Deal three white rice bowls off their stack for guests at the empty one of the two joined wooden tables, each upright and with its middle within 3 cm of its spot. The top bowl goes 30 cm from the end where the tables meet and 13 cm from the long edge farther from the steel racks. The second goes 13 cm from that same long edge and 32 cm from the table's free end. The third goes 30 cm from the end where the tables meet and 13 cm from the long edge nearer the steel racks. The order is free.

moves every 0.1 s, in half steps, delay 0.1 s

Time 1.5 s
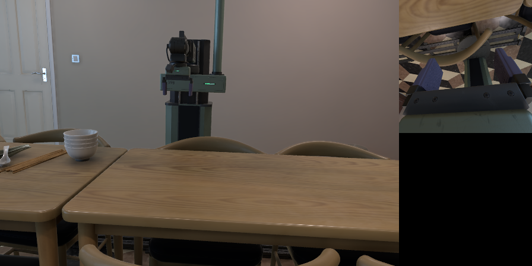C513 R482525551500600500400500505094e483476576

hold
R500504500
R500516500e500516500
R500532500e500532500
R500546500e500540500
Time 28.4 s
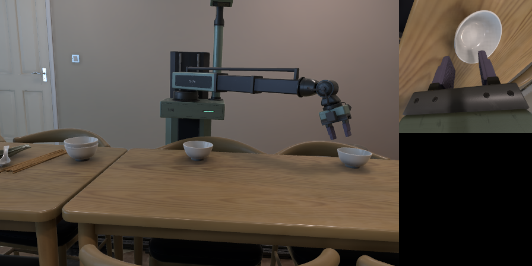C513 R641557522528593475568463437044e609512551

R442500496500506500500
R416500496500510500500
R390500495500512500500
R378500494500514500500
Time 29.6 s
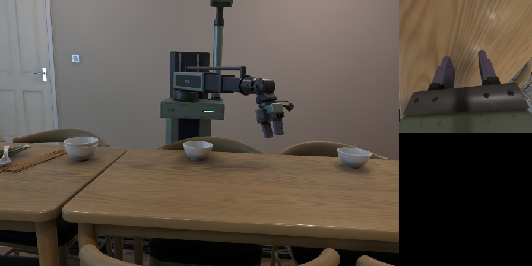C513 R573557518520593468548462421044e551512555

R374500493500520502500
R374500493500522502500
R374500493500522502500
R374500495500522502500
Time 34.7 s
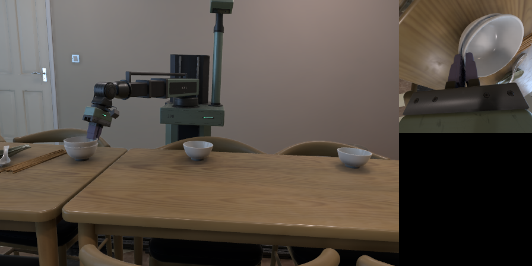C513 R405566518482593467456463418006e426521556

R502452500e504458504
R502446500e504456506
R500448500e502456504
R500456500e500458500
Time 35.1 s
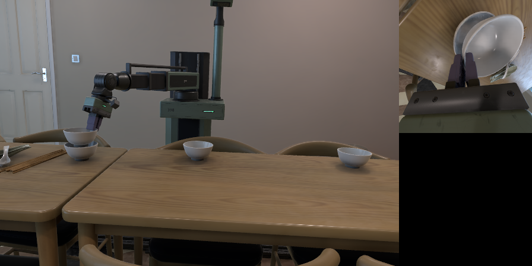C513 R405556518482592466457462418006e426512556

R500474500e500474498
hold
hold
R511500493
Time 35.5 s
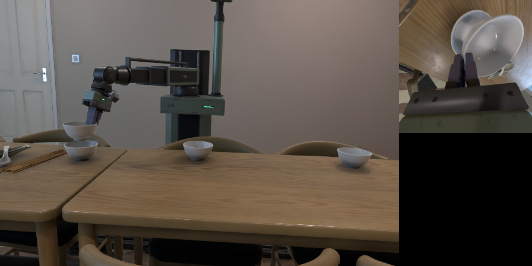C513 R405552518482593467456463418006e426506556

R523498484498496502500
R544498465498490502500
R566500450500486500500
R584500438500482500500
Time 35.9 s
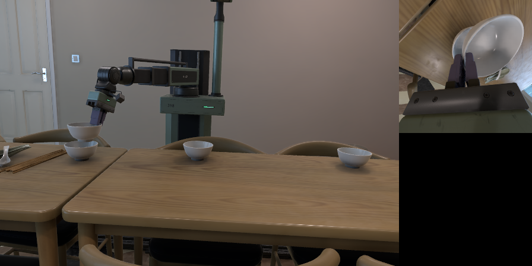C513 R413551512483593466461462416006e430506553

R593498430498480500500
R597498428498480500500
R597500426500482500500
R597500426500482500500
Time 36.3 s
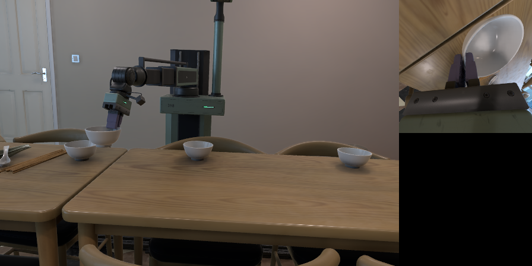C513 R433552497488593464473462411006e444506540

R599500429498482500500
R599498429498482500500
R599498429500482500500
R597498428500484500500
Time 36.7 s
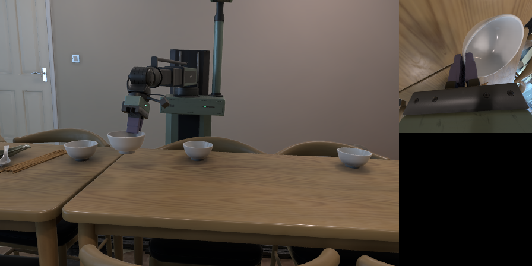C513 R455552480493593463486463408006e460506525

R597498428498484500500
R597498426498484500500
R597500428500486500500
R597500430500486498500
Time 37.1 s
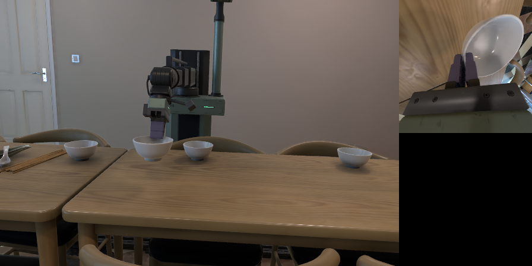C513 R480552463498593463498463407006e481506505

R593498432498486498500
R576498443498490500500
R559498456498492500500
R540498471
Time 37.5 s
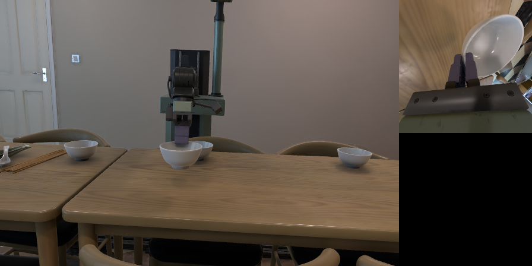C513 R497552450501593463506463407006e495506493

R523498482498498500500
R511498493
hold
hold
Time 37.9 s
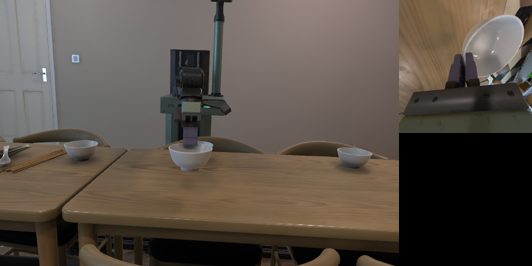C513 R500552447502593463507463407006e498506490

R498500500
R500510500e498510500
R500526500e500526500
R500540500e500538498
R500550500e500544496
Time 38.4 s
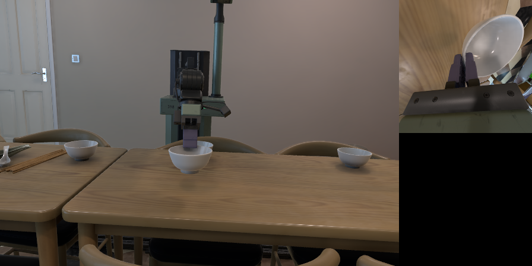C513 R500554447502593463507463407006e498509490

R500556500e500544494
R500554500e500544496
R500548502e500542500
R500538502e500540506
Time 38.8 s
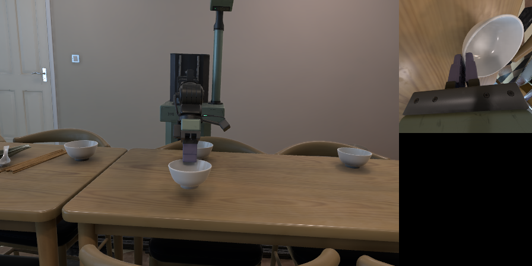C513 R500566447502593464507464407006e498522490

R500520500e500522502
hold
hold
hold
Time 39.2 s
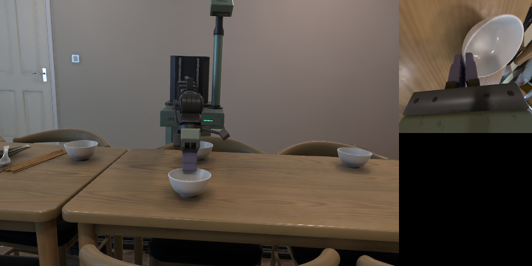C513 R500570447502593463507463407006e498525491

hold
R500500500500500500538
hold
hold
hold
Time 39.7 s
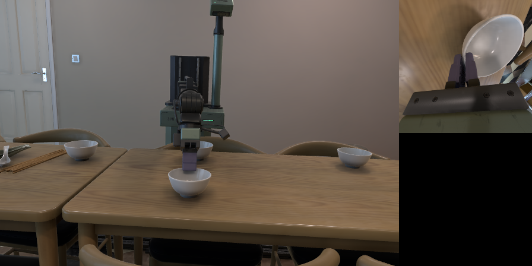C513 R500570447502593463507463407006e498524490

hold
hold
hold
hold
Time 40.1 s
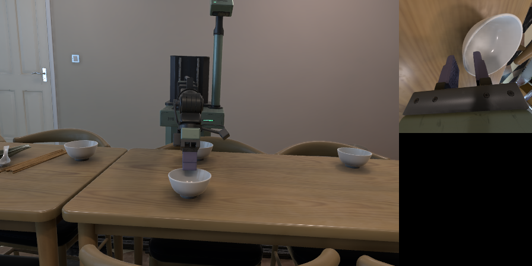C513 R500570447502593463507463407036e498524490

hold
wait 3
R500496500
R500484500e500484500
R500468500e500468500
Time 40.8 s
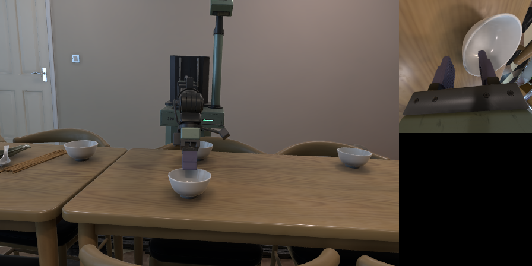C513 R500569447502593463507463407044e498524491

R500454500e500460502
R500446500e500456504
R500444500e500456504
R500446500e500458502
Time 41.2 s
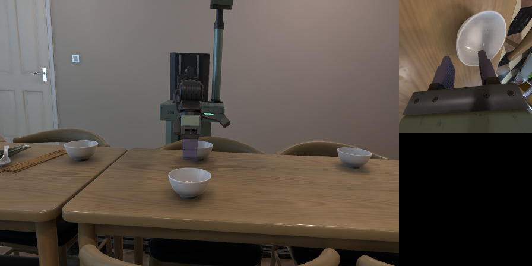C513 R500560447502592462507462408044e498516491

R500456500e500458496
R500472500e500470494
hold
hold
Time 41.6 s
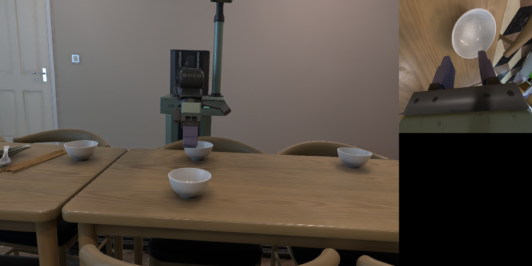C513 R500552447502593463507463407044e498507491

hold
hold
R500500502
R499500510
R499500520
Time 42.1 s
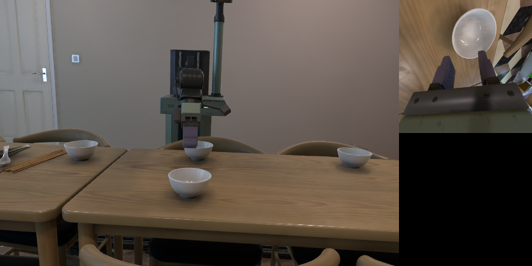C513 R500552448502593463507463407044e498507491

R497500538
R496500556500500500540
R495500574500500500540
R494500582500500500540
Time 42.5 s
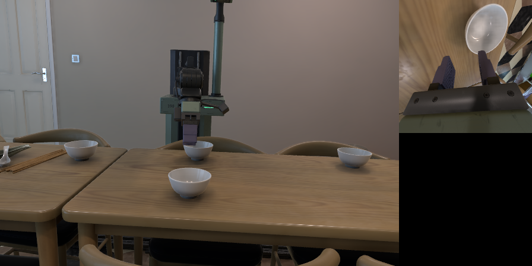C513 R499552458502593463507463407044e497507499

R494500582500500500540
R495500578502500500531
R496500566
R496500552
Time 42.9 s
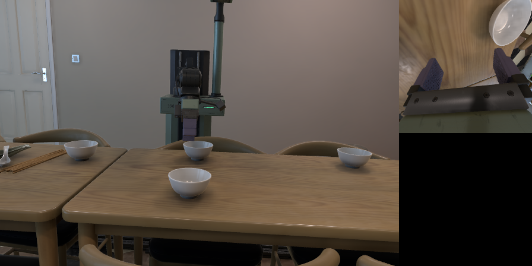C513 R498552475502593463507463407094e496507517

R498502534
R497500520
R497500508
R500500502
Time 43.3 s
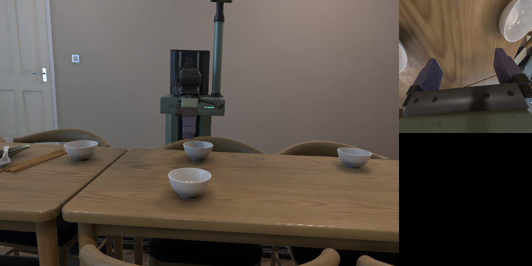C513 R498552482502593463507463407094e495507525

hold
hold
hold
hold
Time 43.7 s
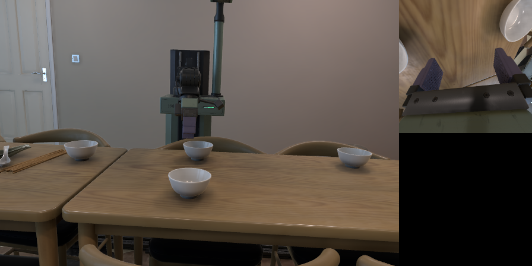C513 R498552482502593463507463407094e495507525

hold
hold
hold
hold
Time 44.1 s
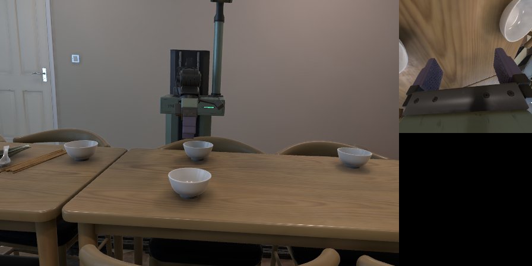C513 R498552482502593463507463407094e495507525

done
